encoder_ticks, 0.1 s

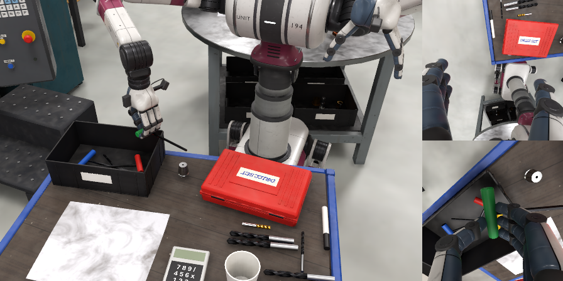R joints 115 47 60 102 -81 -72 -19, 540 -261 147, 3 1 -100, 35 94 2, 13, tips 0 -17 145, 23 13 147, 0 14 146, -23 15 146. L joints 146 46 66 89 124 105 -50, 491 292 454, 0 0 -100, 0 -100 0, 126, tips 0 76 145, 23 -74 147, 0 -74 147, -23 -74 147. Torso joints 213. Camera 1378 297 887, -72 -30 -62, -38 93 0
3359,2587,2730,3214,1131,1234,1831,13,0,-17,145,23,13,147,0,14,146,-23,15,146,3708,2567,2798,3059,3459,3246,1483,126,0,76,145,23,-74,147,0,-74,147,-23,-74,147,213

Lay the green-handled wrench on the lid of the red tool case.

3359,2513,2736,3236,1136,1242,1875,0,0,-5,140,23,6,144,0,8,144,-23,8,144,3707,2568,2797,3059,3458,3245,1482,126,0,76,145,23,-74,147,0,-74,147,-23,-74,147,214
